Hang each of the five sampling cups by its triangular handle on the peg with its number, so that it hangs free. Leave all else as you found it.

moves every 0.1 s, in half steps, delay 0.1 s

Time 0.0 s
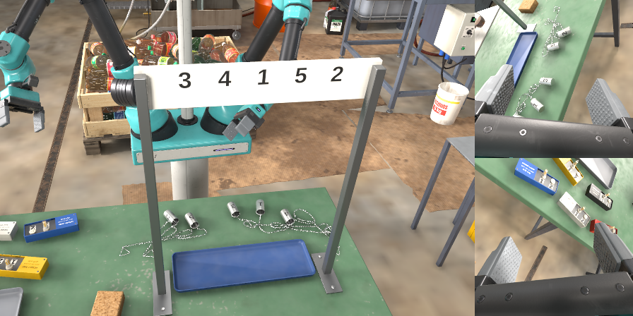C537 R351674512521562424443445439094 L504680522443543430463563568094

hold
R506502498500500498500 L504500496502496500500
R518504491500502496500 L510502491504492502500
R537510482500502492500 L519506481508484504500
R558516471499504488500 L530510470514474505500
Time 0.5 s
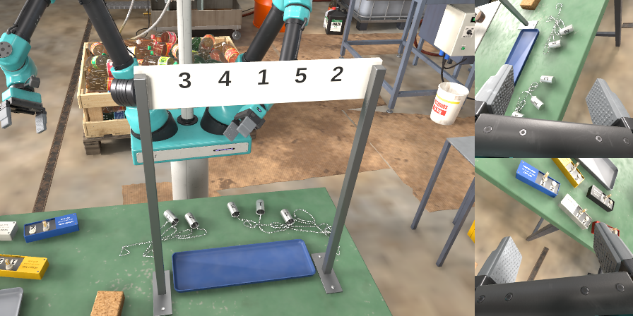C537 R353674511521561424441446440094 L506681521445544428460561568094

R582524457501506484500 L542512458520462507500
R605528446503506480500 L553514445525452511500
R617530441505506478500 L559514439527448513500
R623530439507506480500 L563514438527448515500
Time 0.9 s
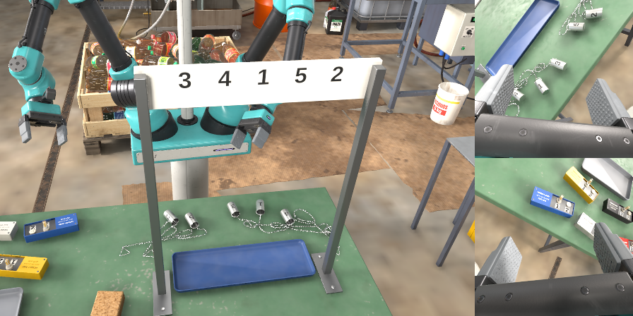C537 R373680501526559424432455442094 L516684510465553423437547561094

R627530437509506481500 L565514436525448515500
R623530437511506483500 L565514436523448517500
R627532435513506483500 L566514432523444519500
R625530437515506485500 L566512434521442519500
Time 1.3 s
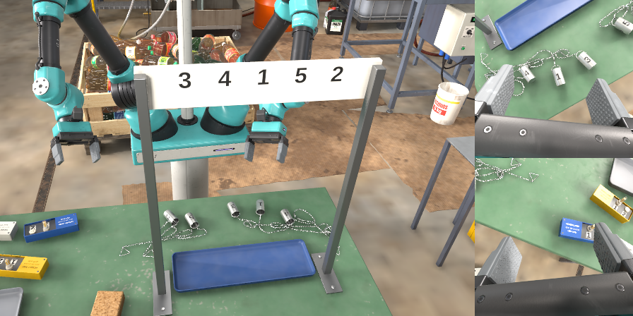C537 R400687487530561427424469443094 L529687497487565425412527539094

R625530435515506489500 L566512434521440519500
R627530435516508491500 L565512436521438521500
R625530437514510491500 L555512445519444521500
R623530437512512491500 L545510453515452517500
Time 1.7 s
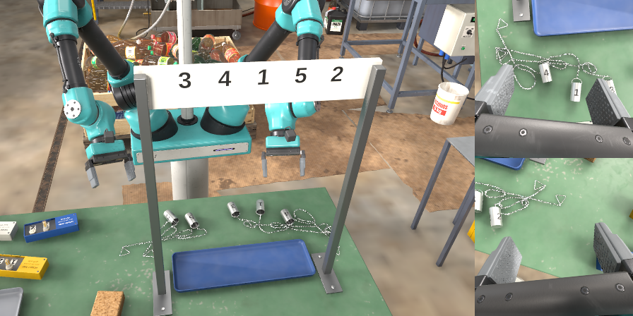C537 R427693474531567433419482444094 L543690483507576435400509500094

R613532442512516493500 L534508466511464513500
R595530449512520493500 L521506479507478510500
R574528460516524493500 L511502489504490506500
R552530471518528495500 L504500496
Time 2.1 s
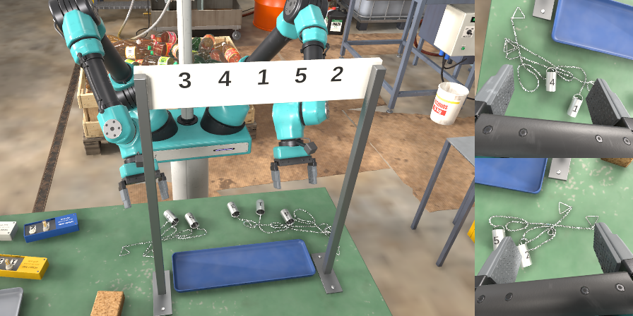C537 R450700462526572436412491454094 L549692476513582444403500477094

R529528484518528497500
R512524493518524497500
R500516498514520497500
R498512500510512499500
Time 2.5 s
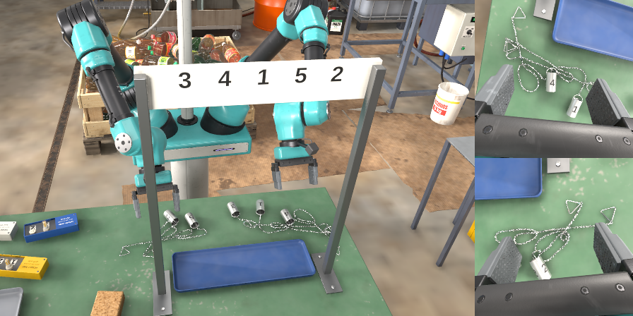C537 R455706459516580442404499472094 L549692476513582445403500477094

R500504500506506500500
hold
hold
L500502498500498500500
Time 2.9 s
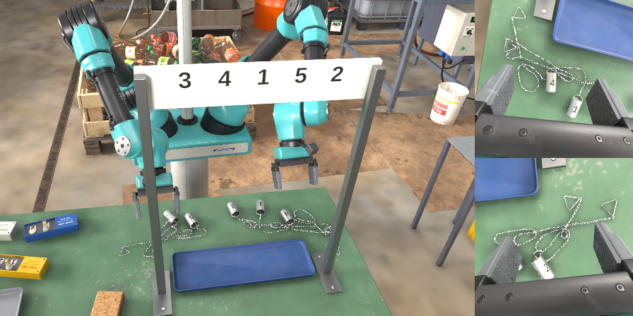C537 R455707460514582445403500476094 L549692476513582444403500477094

L504504498502492502500
L508508496504486506500
L516516493507472510500
L525524489511458513500
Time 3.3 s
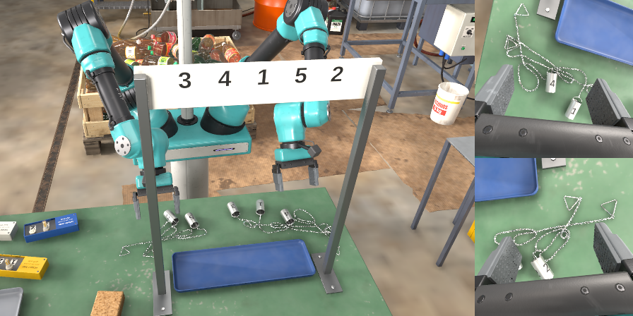C537 R455707460514582445403500476094 L550693476515584447405498469094

L533532484513444517500
L539536482515432517500
L543540480515426515500
L543540480513424513500
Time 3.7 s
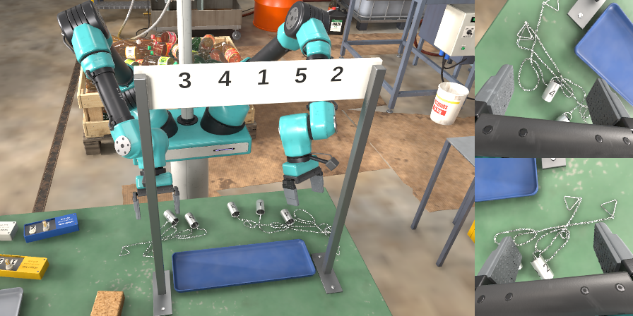C537 R455707460514582445403500476094 L558701472523591465428492431094

L543542482509422510500
L539540482508422506500
L531538484508424502500
L523538489508426500500
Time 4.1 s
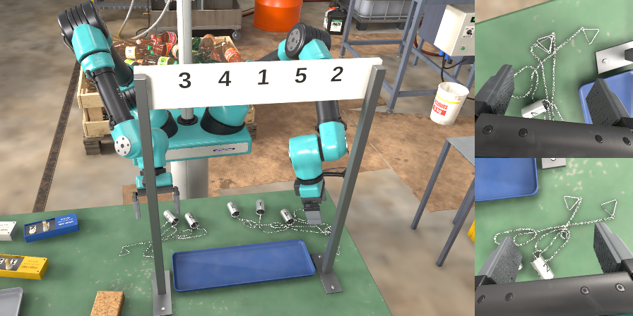C537 R455707460514582445403500476094 L567710468530595489480495402094

L516534493506436498500
L510528495506448496500
L504520498504462496500
L500512500502478496500
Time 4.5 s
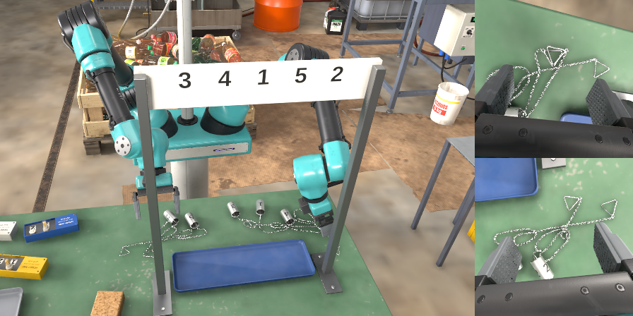C537 R455707459514582445403500476094 L570717467532594508525500403094

L500504500500490498500
hold
hold
hold
L502500502502498500460
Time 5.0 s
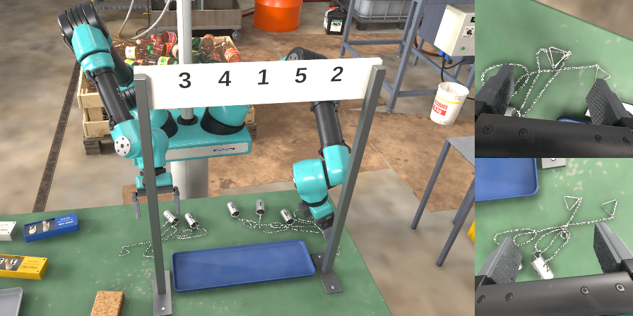C537 R455707460514582445403500476094 L570718467533594510532499405094

L504500504502494498460
L508500506502490496460
L510500507502484494460
L515500509502482492460
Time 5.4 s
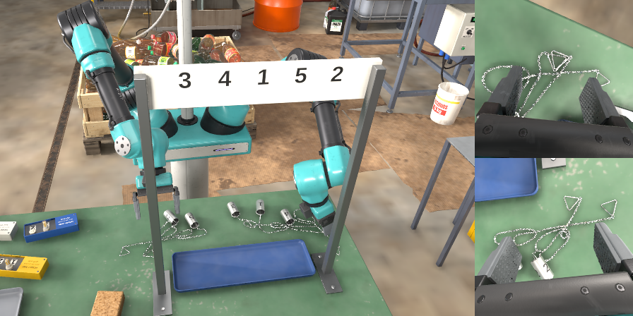C537 R455707460514582445403500476094 L571718468534593514537500407070

L515500509504480492460
L515502511504480494460
L515506511504480492462
L515510511504480492500
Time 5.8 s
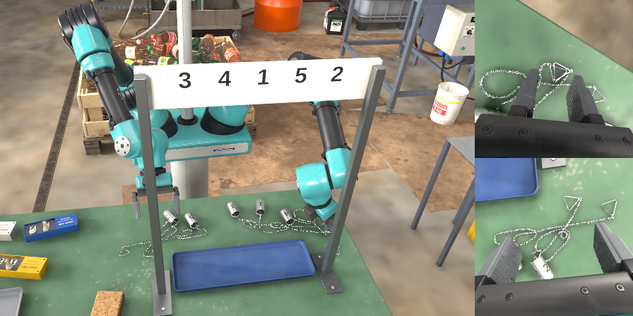C537 R455707460514582445403500476094 L574718470536591521550500414034

L515516509506482492500
L515522509506482492500
L512526507506484494500
L508524506504488496500
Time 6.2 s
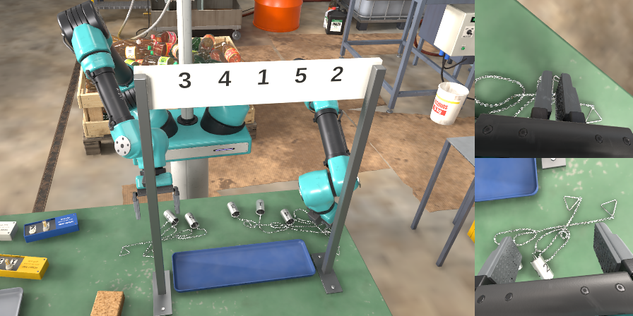C537 R455707460514582445403500476094 L577722472538588529562499422009

L504518504504494498500
L500512502
L500508500
L500504500
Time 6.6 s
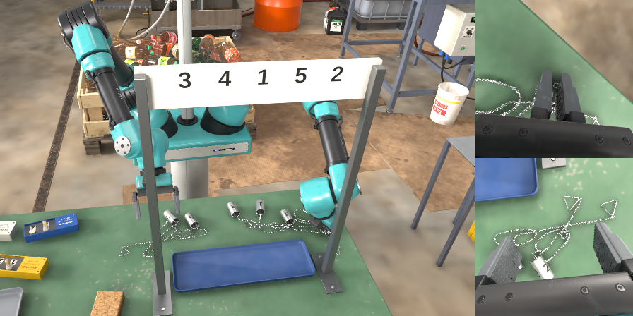C537 R455707460514582445403500476094 L578725473538586533565500424009

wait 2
L502500498
L502496498
L502496498
hold
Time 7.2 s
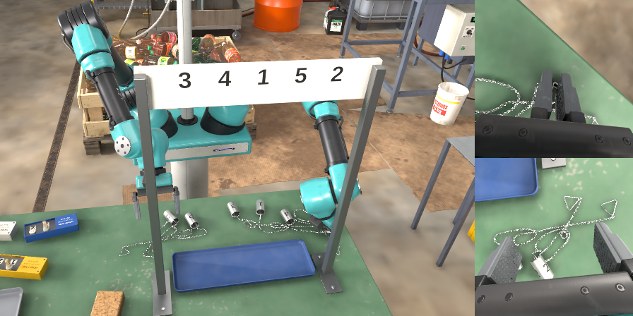C537 R455707460514582445403500476094 L578725472538586533565500424009

hold
L500500500500500500491
hold
L500500500
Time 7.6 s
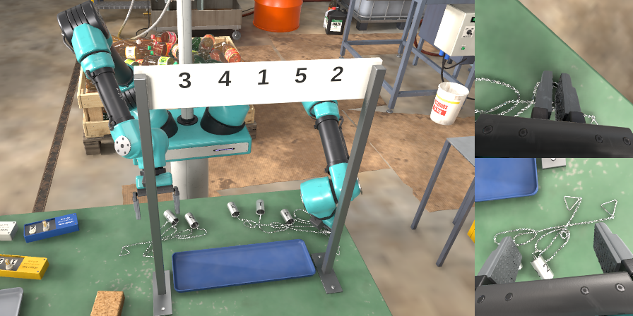C537 R455707460514582445403500476094 L578725472538586533565500424004

hold
hold
hold
hold
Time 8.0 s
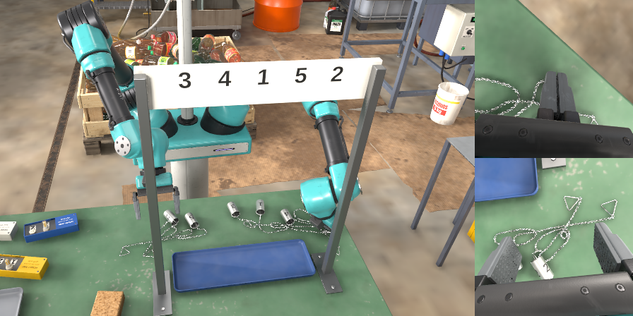C537 R455707460514582445403500476094 L578725472538586533565500424001

L500492500
L500484500
L502478498500510500500
L504478494500522500500
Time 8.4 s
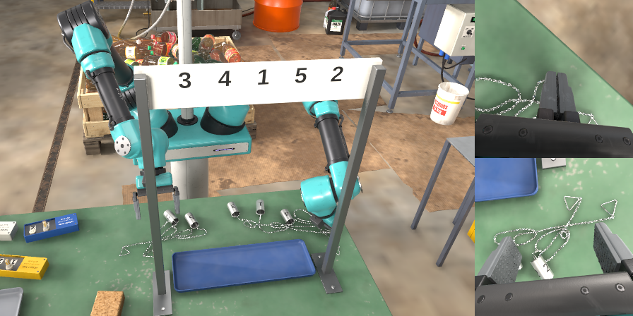C537 R455707460514582445403500476094 L578723472538587533565500424001

L506484492500542500500
L509494487500560502500
L511500485500568502500
L513500485500572500500
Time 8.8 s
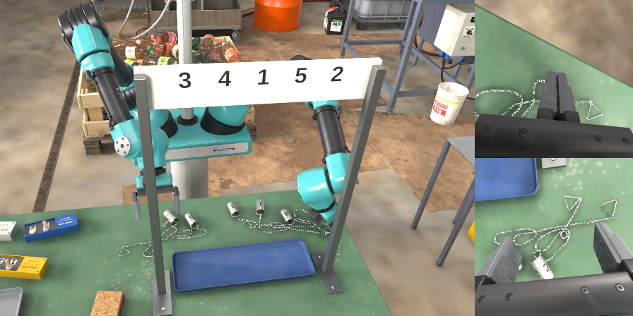C537 R455707460514582445403500476094 L580720470546587520540500408001

L511500485500574500500
L511500485500574500500
L511502485500574500500
L511502485500574502500
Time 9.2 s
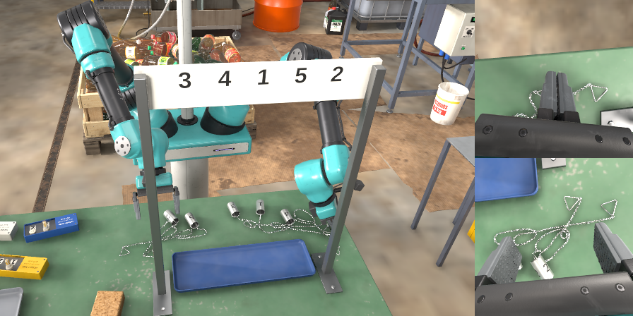C537 R455707460514582445403500476094 L582720467550586493485501401001

L511500485500574502500
L511500485500572502500
L511504485500568502500
L509508487500562502500
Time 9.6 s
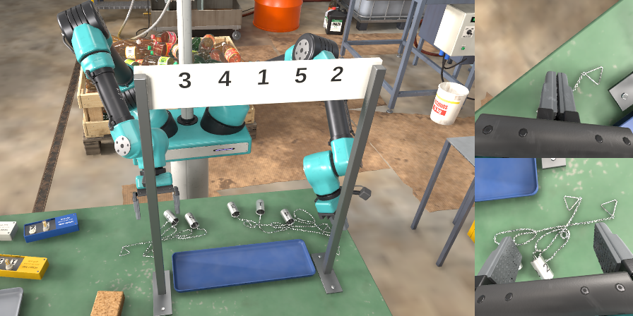C537 R455707460514582445403500476094 L585720464538587468435501424001

L509514487498558502500
L507518490498552502500
L507520490500546502500
L504516492500532502500
